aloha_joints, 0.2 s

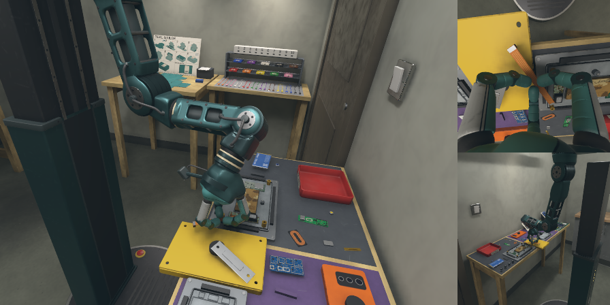R joints 13 8 85 -37 -107 -75, 378 -126 877, 0 3 -100, 57 82 3, 11, tips 0 -13 135, 13 8 135, -11 6 135. Torso joints 829. Base. Camera 463 -559 1305, -16 86 -48, 98 21 6
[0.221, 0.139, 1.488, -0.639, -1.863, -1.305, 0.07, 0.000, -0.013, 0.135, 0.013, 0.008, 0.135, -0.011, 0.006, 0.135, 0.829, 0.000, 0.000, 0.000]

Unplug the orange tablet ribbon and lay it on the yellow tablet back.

[0.262, 0.160, 1.463, -0.628, -1.904, -1.254, 0.00, 0.000, -0.012, 0.134, 0.010, 0.005, 0.133, -0.008, 0.004, 0.133, 0.829, 0.000, 0.000, 0.000]
